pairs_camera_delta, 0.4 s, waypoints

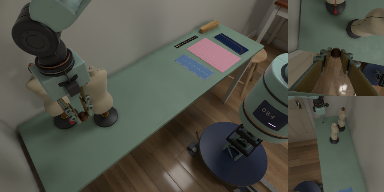R -226 64 656, -1 61 79, 74 -53 42, 32. Camera 858, 0 -61 -80

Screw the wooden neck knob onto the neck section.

position x=+14 y=-157 z=-46 rotation rx=+0.4 ry=-3.2 rz=-5.0 grip=-12
